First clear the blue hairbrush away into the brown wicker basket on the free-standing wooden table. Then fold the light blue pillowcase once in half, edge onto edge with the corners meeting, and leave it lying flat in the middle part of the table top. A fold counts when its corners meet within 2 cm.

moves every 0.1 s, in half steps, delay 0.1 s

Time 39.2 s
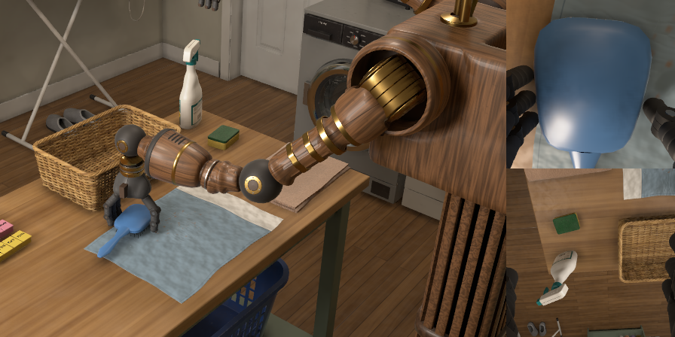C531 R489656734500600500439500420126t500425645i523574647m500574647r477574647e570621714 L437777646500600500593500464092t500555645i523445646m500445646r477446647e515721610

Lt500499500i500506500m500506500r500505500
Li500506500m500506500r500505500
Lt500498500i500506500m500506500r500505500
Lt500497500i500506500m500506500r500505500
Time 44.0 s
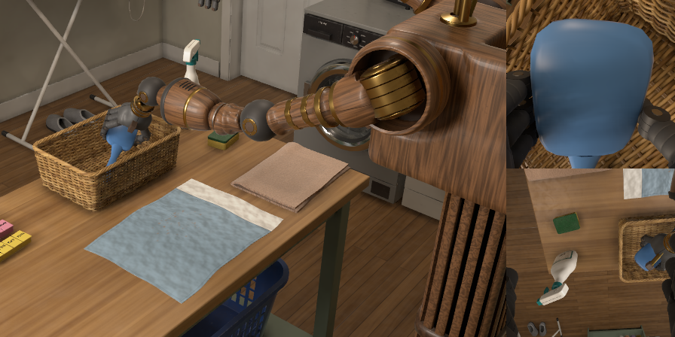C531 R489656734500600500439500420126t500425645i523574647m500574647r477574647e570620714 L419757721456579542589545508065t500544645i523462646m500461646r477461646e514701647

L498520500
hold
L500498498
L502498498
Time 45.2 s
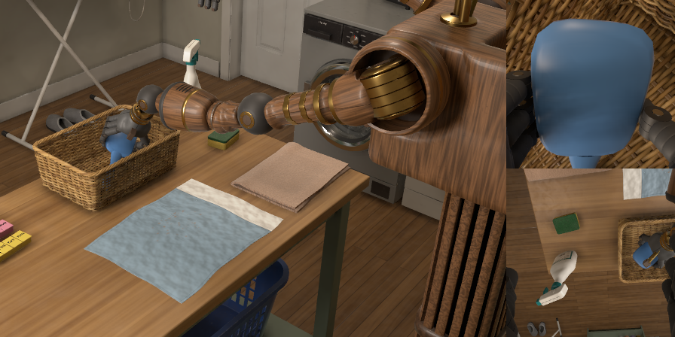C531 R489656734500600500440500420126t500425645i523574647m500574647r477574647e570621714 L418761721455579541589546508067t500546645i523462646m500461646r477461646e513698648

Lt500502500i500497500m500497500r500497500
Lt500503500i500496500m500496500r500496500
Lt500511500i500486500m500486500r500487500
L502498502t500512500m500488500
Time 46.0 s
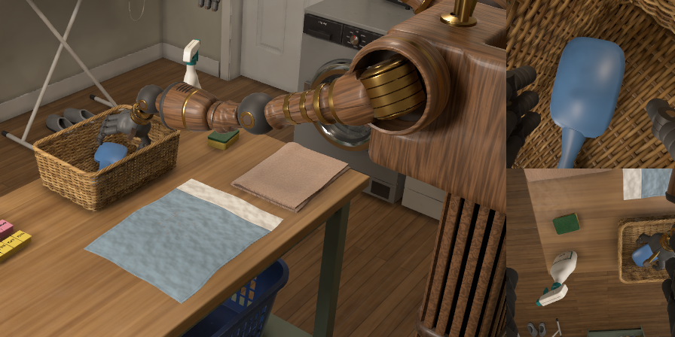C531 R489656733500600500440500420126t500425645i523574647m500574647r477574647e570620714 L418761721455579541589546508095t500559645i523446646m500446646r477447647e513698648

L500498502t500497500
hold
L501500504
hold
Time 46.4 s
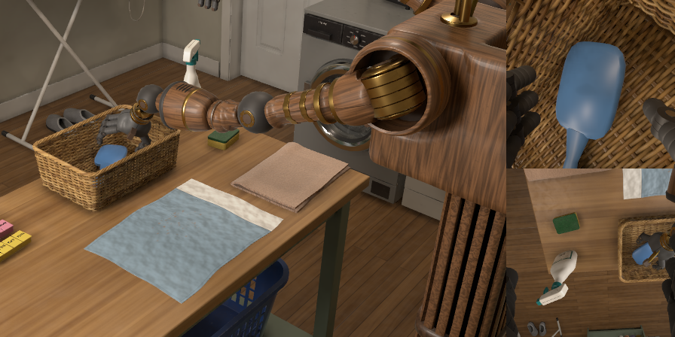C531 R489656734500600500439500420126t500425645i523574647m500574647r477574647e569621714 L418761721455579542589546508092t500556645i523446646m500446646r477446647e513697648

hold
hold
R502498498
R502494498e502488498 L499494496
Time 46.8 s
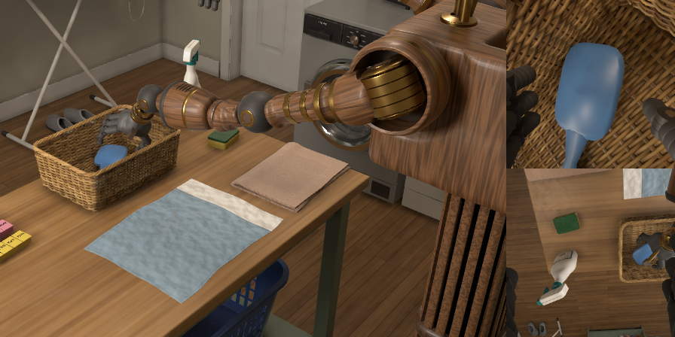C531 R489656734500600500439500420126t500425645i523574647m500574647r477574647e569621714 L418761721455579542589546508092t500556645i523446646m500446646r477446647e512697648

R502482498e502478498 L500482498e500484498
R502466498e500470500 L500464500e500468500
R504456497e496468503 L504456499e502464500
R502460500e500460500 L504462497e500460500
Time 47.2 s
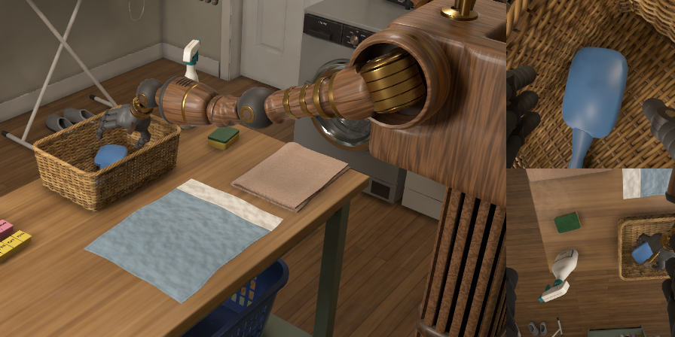C531 R490651734500600500439500421126t500425645i523574647m500574647r477574647e570617714 L418756722455579542589546508092t500556645i523446646m500446646r477446647e513694648

R498476498e500470498 L499476496e500472498
hold
hold
hold
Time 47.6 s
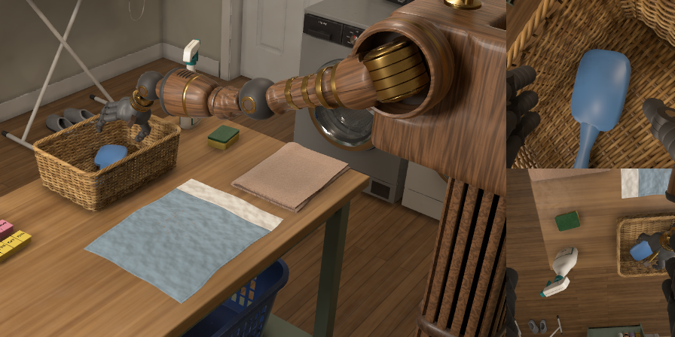C531 R489647734500600500440500420126t500425645i523574647m500574647r477574647e570611714 L418752721455579542589546508092t500556645i523446646m500446646r477446647e513688648

hold
hold
R504496501 L508474497
L510456490498502500500
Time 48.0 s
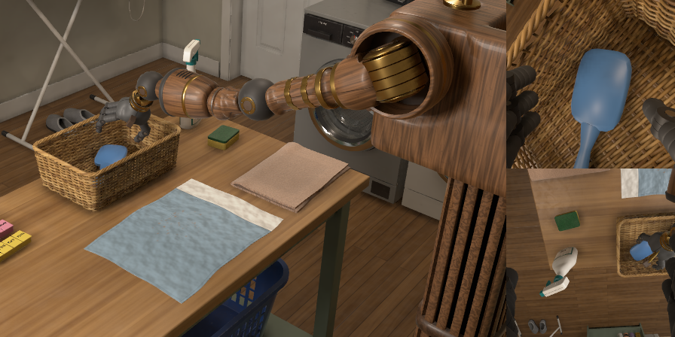C531 R489646734500600500440500420126t500425645i523574647m500574647r477574647e570612714 L418751721455579541589546508092t500556645i523446646m500446646r477446647e513688648

L515458479489518506500
L521464468477536510500
L526468463472544513500
R502498498 L526472463470548513500
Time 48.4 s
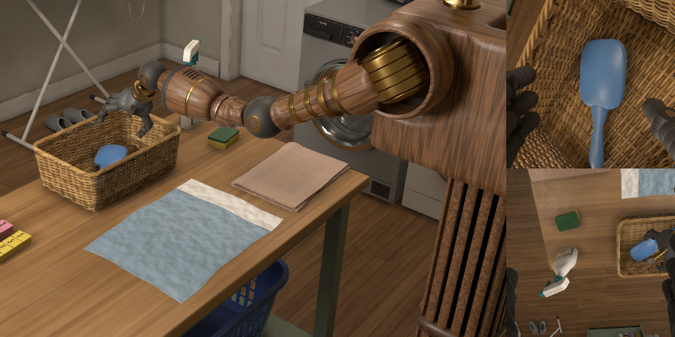C531 R489646733500600500440500420126t500425645i523574647m500574647r477574647e570611714 L422742715458582540586550487092t500556645i523446646m500446646r477446647e516698643

R500500502 L528478463470548513500
L530480462470548513500t500504500i500496500m500496500r500496500
L532484460470550511500t500511500i500487500m500487500r500487500
L531486456471550511500t500515501i500483500m500485500r500485500
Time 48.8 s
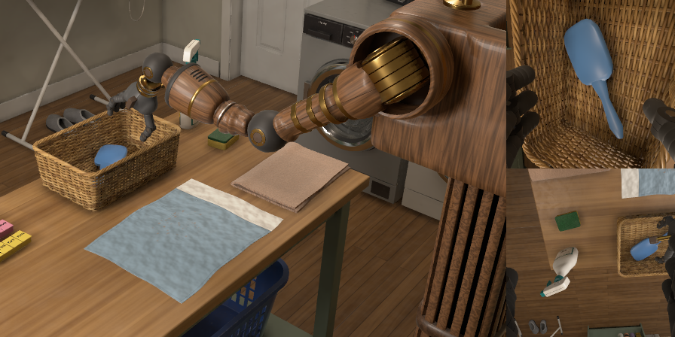C531 R489646734500600500439500420126t500425645i523574647m500574647r477574647e570612714 L428737707463586535567551446096t500557645i523444646m500444647r477444647e519704639

R502498498 L531488454473550511500m500489500r500489500
L529490454475550508500t500506501i500492500m500492500r500492500
L529494454475550508500t500506500i500497500r500495500
L529498456473552509500
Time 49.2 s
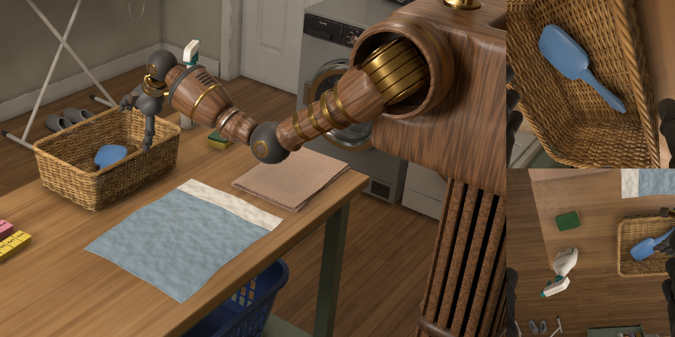C531 R489646734500600500439500420126t500425645i523574647m500574647r477574647e570612714 L435735697469590531536541416125t500571646i523427646m500428647r477429647e520709633

L529502458475552508500t500503499
L531504458477552506500
L533504456477554506500
L531506454479554506500
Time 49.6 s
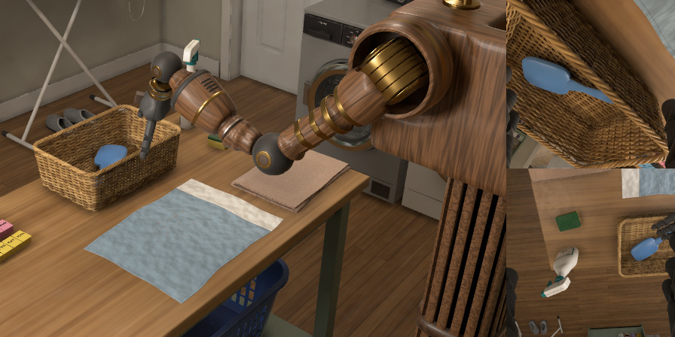C531 R490646734500600500439500421126t500425645i523574647m500574647r477574647e570611714 L442736687474593525497525403126t500574645i523427646m500427647r477427647e522713628

R500500498 L529512454480554503500
L527516457478554504500
L529518456480554503500
L531518458482554503500
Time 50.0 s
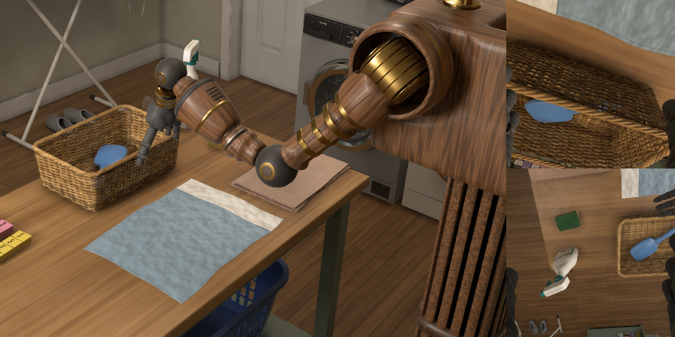C531 R489646734500600500440500420126t500425645i523574647m500574647r477574647e570612714 L448739677480596520456509411126t500574645i523427646m500427647r477427647e524717621

L531522456482556501500
R502498498 L531526456484556501500
L531528458484556501500
L531532458484556499500
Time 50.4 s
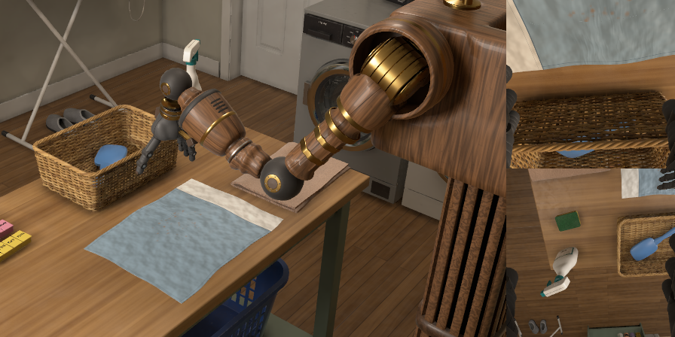C531 R489646734500600500439500420126t500425645i523574647m500574647r477574647e570611714 L455744667486598514423498437126t500574645i523427646m500427647r477427647e527721614

R502498500 L531534458486556498500
L531534458487556498500
L531538458487556498500
L530544460489558496500
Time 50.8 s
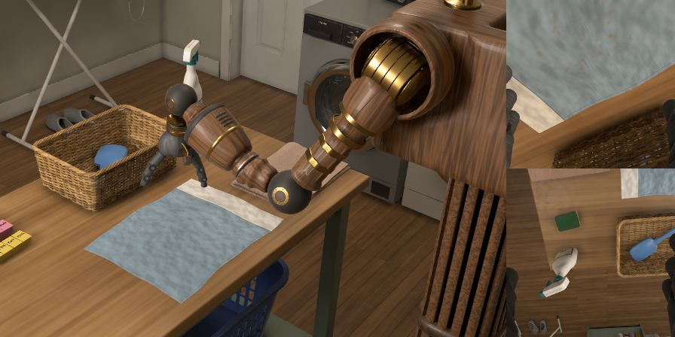C531 R490646733500600500440500420126t500425645i523574647m500574647r477574647e570611714 L462752657492599509403494475126t500574645i523427646m500427647r477427647e531724605

L529548458489558494500
L529548458489556494500
L526548463491554495500
L521546470493548497500
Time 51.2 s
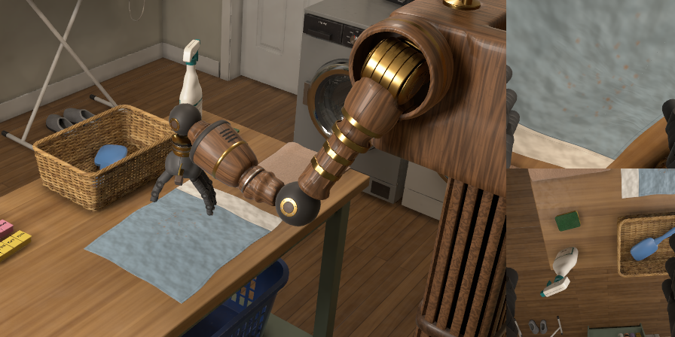C531 R489646734500600500439500420126t500425645i523574647m500574647r477574647e570612714 L469763649498600503402498519126t500574645i523427646m500427647r477427647e536727598

L514546477495530497500
L509546484498512498500
L507544491498504500500
L505540495
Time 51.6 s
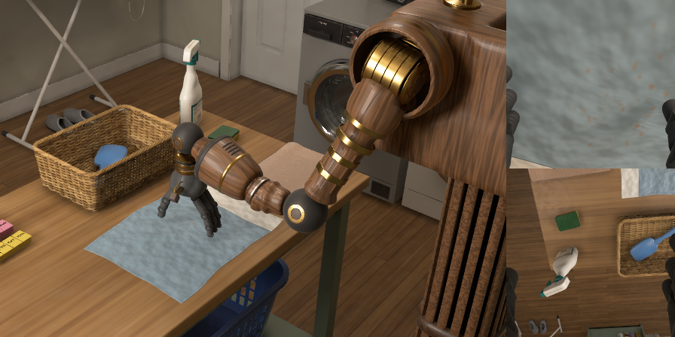C531 R489646734500600500439500420126t500425645i523574647m500574647r477574647e570611714 L472773644500600500408500538126t500574645i523427646m500427647r477427647e540729594

L502522500
L500506502
hold
hold
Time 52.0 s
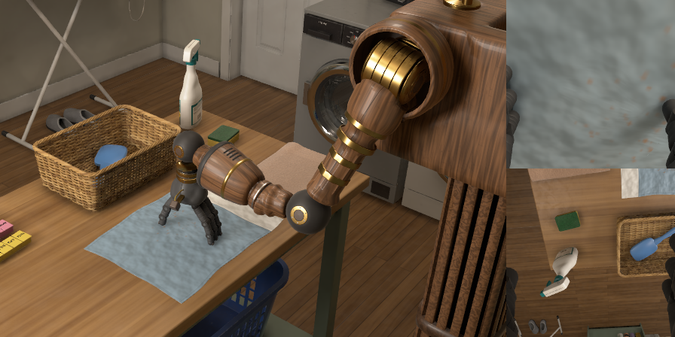C531 R489646734500600500439500420126t500425645i523574647m500574647r477574647e570611714 L472778644500600499408500538126t500574645i523427646m500427647r477427647e541729595

hold
L502502500
L502506498
L502508498
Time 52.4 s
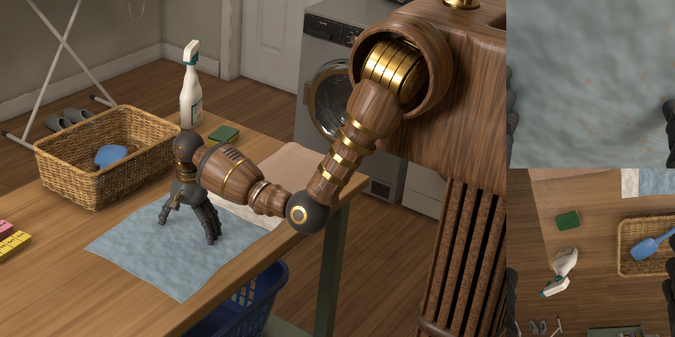C531 R489647734500600500439500420126t500425645i523574647m500574647r477574647e570611714 L472778644500600499408500538126t500575645i523427646m500427647r477426647e541729595

R502498500 L504510497r500501500
R498500500 L504510489
R496500499 L504510479500498500500
L505510469500490500500t500499501
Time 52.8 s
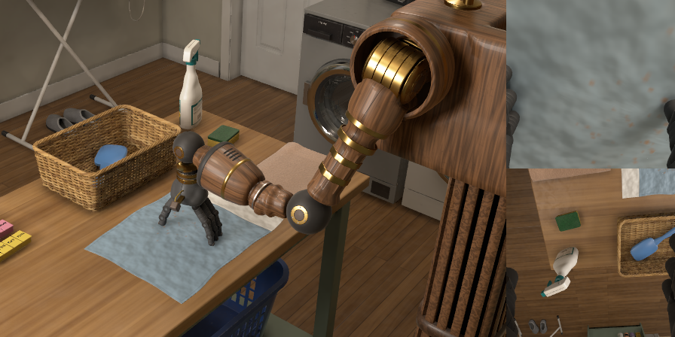C531 R490646734500600500439500420126t500425645i523574647m500574647r477574647e570612714 L472778643500600500408501538126t500576644i523427646m500427647r477427646e541729594

L508510462500482502500
L510510462500478502500t500497502i500501501
L508512464500474500500
R498500502 L507512470500472500500
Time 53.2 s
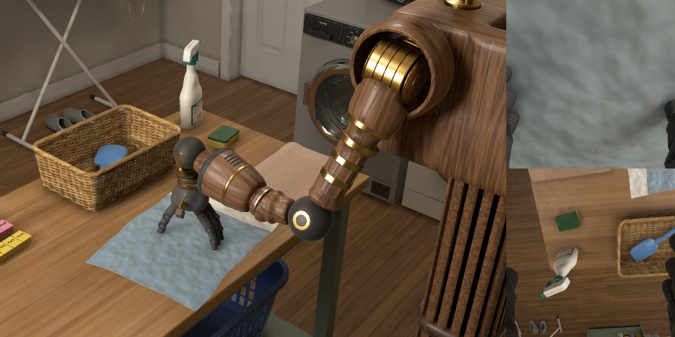C531 R490646733500600500440500420126t500425645i523574647m500574647r477574647e570611714 L473778636500600500403500525126t500576645i523426646m500427647r477427646e542729587

L505512473500470500500t500497501
R498500500 L505512481500468500500t500496501
L504512489500466500500
L503512495500464500500i500502500
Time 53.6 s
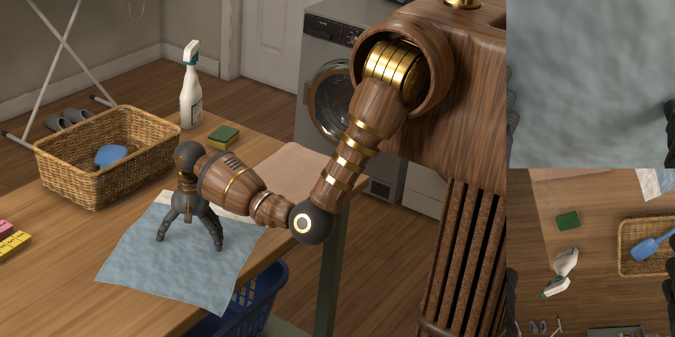C531 R490646734500600500439500420126t500425645i523574647m500574647r477574647e570611714 L474778632500600499400500503126t500575645i523426647m500427647r477427646e542727581

R498500498 L502512498500462500500
L502512500500460500500
L500510500500460500500i500502501
L500512500500458500500
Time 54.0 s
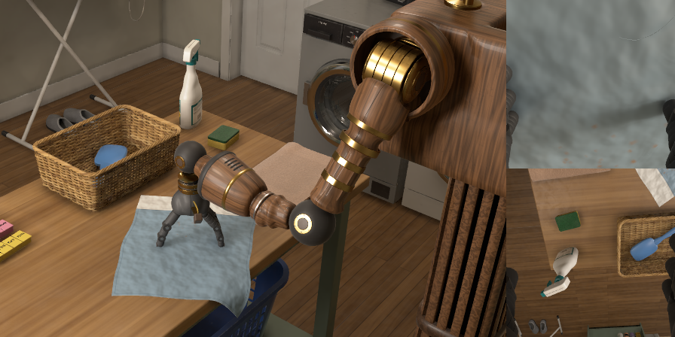C531 R490646734500600500439500420126t500425645i523574647m500574647r477574647e570611714 L474778632500600499403500476126t500575645i523427646m500426646r477426646e542727581

L502512498500458500500r500502501
L502510498500458500500
L500510498500458500500
L502510498500458500500
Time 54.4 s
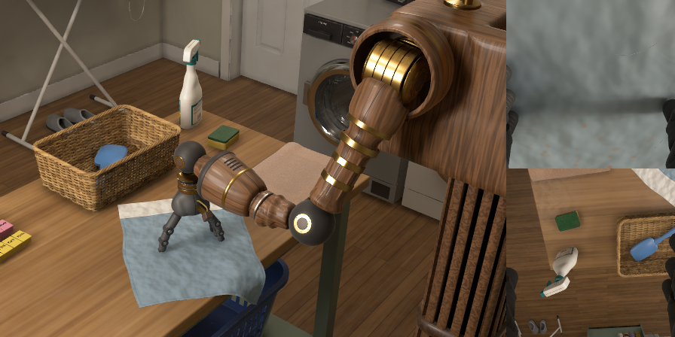C531 R490646734500600500440500420126t500425645i523574647m500574647r477574647e570611714 L474778632500600500414500449126t500575645i523426646m500426646r477426646e542727581

L502510498500460500500r500503501
L500510502500460500500m500502500
L498510502500460500500r500503501
L500512500500462500500i500503501
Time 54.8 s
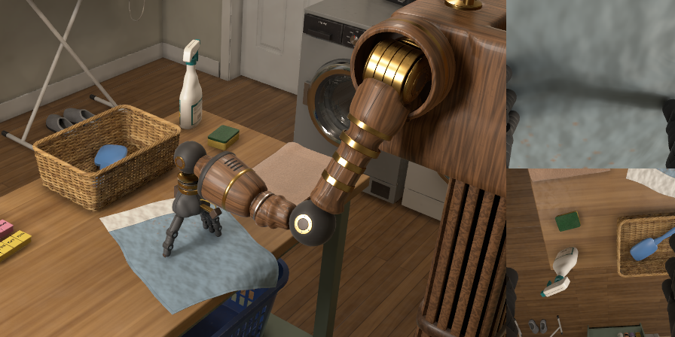C531 R490646734500600500439500420126t500425645i523574647m500574647r477574647e570611714 L474778632500600500432500426126t500575645i523427646m500427646r477427646e542727581

L500512498500464500500r500502501
L502510498500464500500m500499500
L501510496498466500500
L501512496498468500500t500497502i500502502
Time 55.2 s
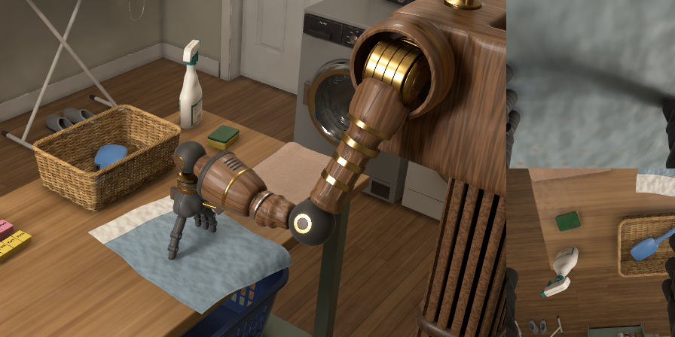C531 R490646734500600500439500420126t500425645i523574647m500574647r477574647e570611714 L474778632500600500453500412126t500575645i523427646m500427646r477427647e542727581

L499512496500470500500
L500512498500472498500
L502512498498474498500
L502512498500484500500t500497501
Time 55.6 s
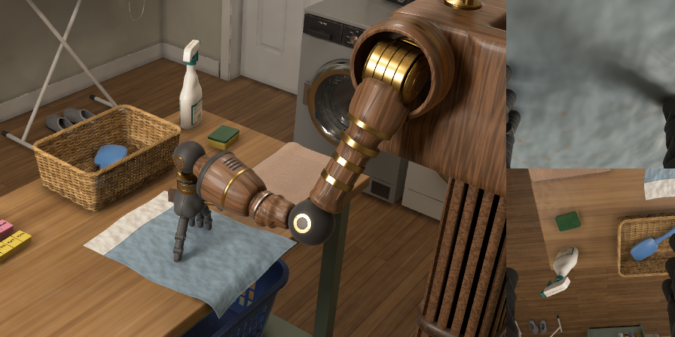C531 R490646734500600500439500420126t500425645i523574647m500574647r477574647e570611714 L474778632500600500471500404126t500575645i523426647m500427646r477427647e542727581

hold
Li500504501
Lr500501500
R498500498 Li500504500
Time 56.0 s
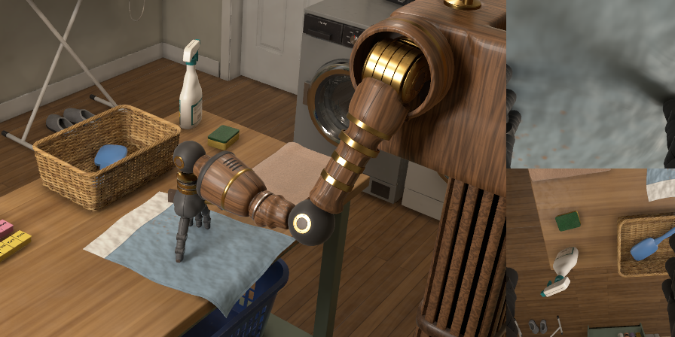C531 R490646734500600500439500420126t500425645i523574647m500574647r477574647e570611714 L474778632500600501475501403126t500575645i523427647m500427646r477428647e542727581

Lr500499500
hold
L500512502500500498500
L502512512500508498500t500496501
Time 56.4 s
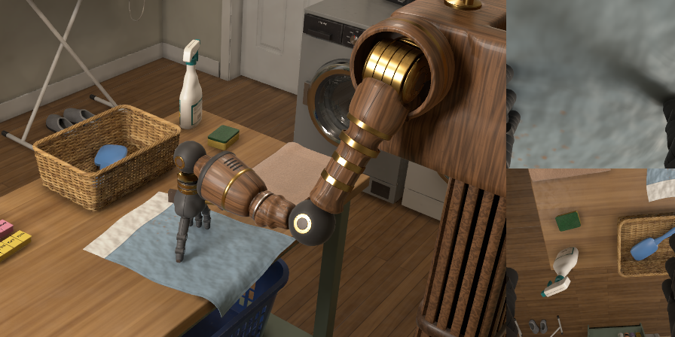C531 R490646734500600500439500420126t500425645i523574647m500574647r477574647e570612714 L474778632500600500475500403126t500575645i523428646m500427646r477427647e542727581

L503512526500516500500i500502501
L502512536498520500500i500501501
L503512540498518498500i500500501
R501500504 L503512542t500496502
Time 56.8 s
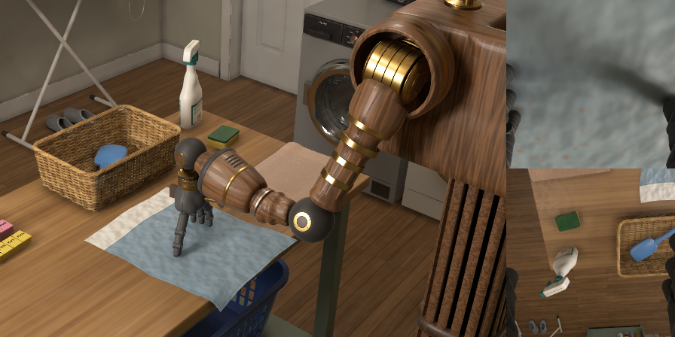C531 R490646733500600500440500420126t500425645i523574647m500574647r477574647e569613714 L474778638500600501464501407126t500575645i523429647m500427646r477428647e542729586

L504512544i500500501
L504512544r500499499
L503512542t500495502
R496502501 L503512540i500501500
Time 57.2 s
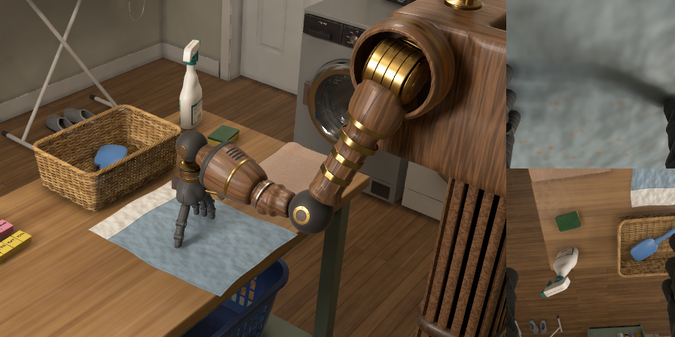C531 R490646734500600500439500420126t500425645i523574647m500574647r477574647e570611714 L474778647501600501462501408126t500576645i523427647m500427646r477427647e542730596

L501512538i500501500
R498500500 L502512532t500494502
L503510526
L503510518i500500501
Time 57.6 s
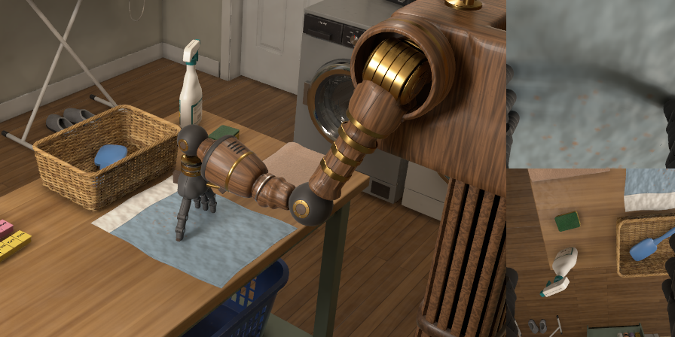C531 R490646733500600500440500420126t500425645i523574647m500574647r477574647e570611714 L474778653501600500462500408126t500575645i523428647m500427646r477427646e543730604

Lt500495502
R498502502
Li500501500
L500512500
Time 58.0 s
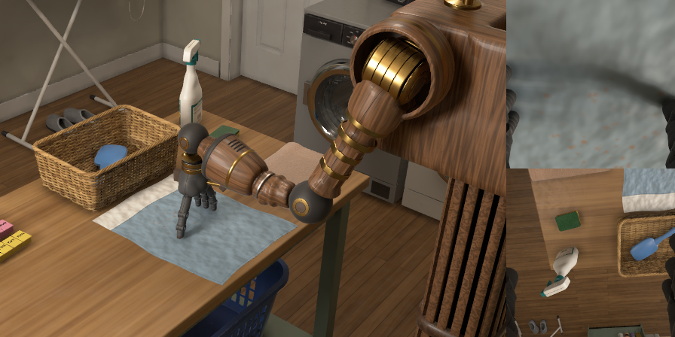C531 R490646734500600500439500420126t500425645i523574647m500574647r477574647e569612714 L474778655501600500462500408126t500575645i523426647m500427646r477427646e543730606

hold
L500510498
Li500502501r500501501
L500496500500500500500t500491501i500508501m500508501r500508501
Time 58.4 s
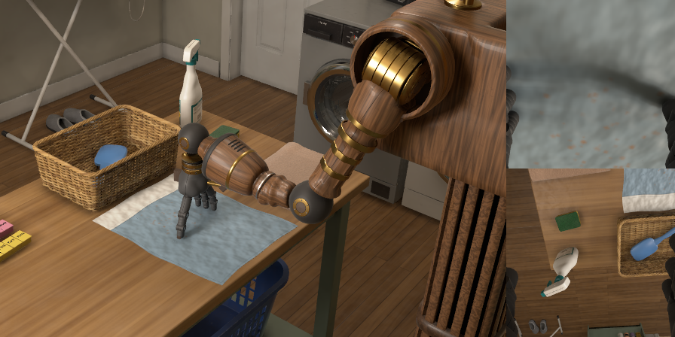C531 R490646734500600500439500420126t500425645i523574647m500574647r477574647e570611714 L474778655500600500462500408126t500574645i523426646m500427646r477426646e543730606

L503482493t500488500i500513501m500513501r500514501
R500498498 L509472480500510502500t500490499i500512500m500512500r500512500
L519470460497530507500t500493499i500510499m500510499r500510499
R501498496 L529476444495544509500t500494499i500510499m500510499r500510499
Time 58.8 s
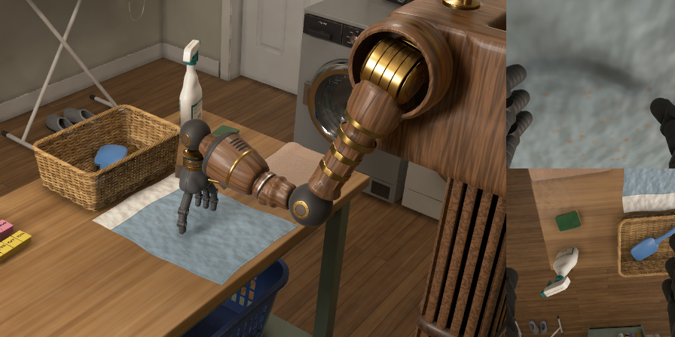C531 R489646734500600500439500420126t500425645i523574647m500574647r477574647e570611714 L476774652499600499456499410105t500563645i523439647m500440647r477440647e544731603

L532486429496550511500t500495500i500511500m500511500r500511500
L532494429496552511500t500494500i500512500m500512500r500512500
L530498438495552509500t500493499i500505500m500506500r500506500
L525500445493552509500t500491500i500505500m500505500r500505500
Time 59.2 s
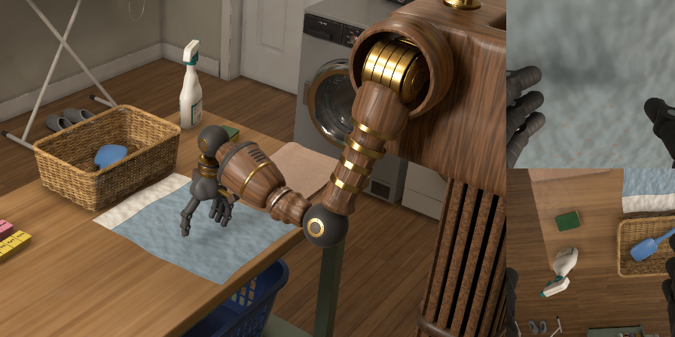C531 R489646734500600500440500420126t500425645i523574647m500574647r477574647e569613714 L482771638490600498426491434087t500557645i523452647m500453647r477453647e550732586

L525504445494552511500t500491500i500503500m500503500
L528506442496552511500t500499500i500502500
L530504440496552511500t500489500i500508500m500508500r500508500
L530504438496552511500t500496500i500501500m500501500r500501500
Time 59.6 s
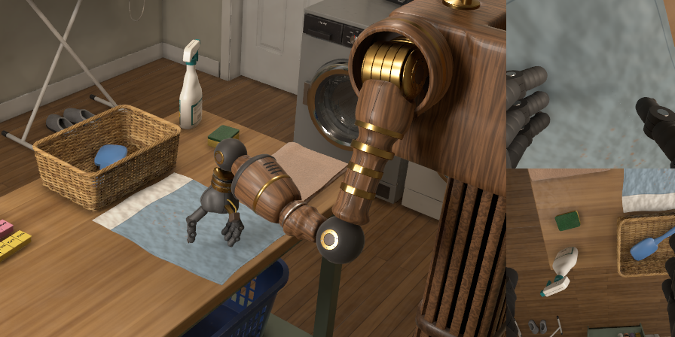C531 R489647734500600500440500420126t500425645i523574647m500574647r477574647e570612714 L488772625482598500407482469076t500550645i523455647m500456646r477456647e556727566

L528504440495554509500t500497500i500501500m500501500r500501500
L527506443495554509500t500500499i500498500m500497500r500497500
L525506445496552511500
L523504447496550511500
